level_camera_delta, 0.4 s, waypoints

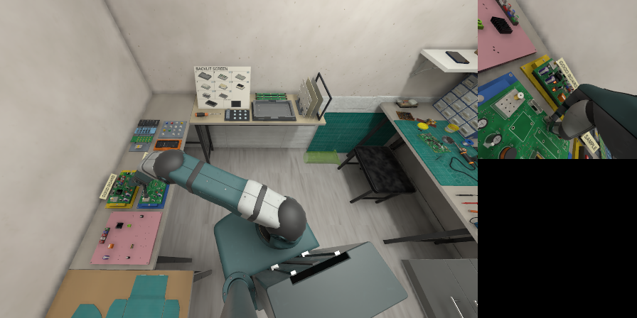R -535 842 368, 1 96 26, -100 0 5, 0, tips 15 37 124, 16 55 126, 6 44 68. Base. Camera 1684, 0 84 54, 100 0 0

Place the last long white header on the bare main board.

R500503500500500500500t500504499i501495499m500500500 B500500500
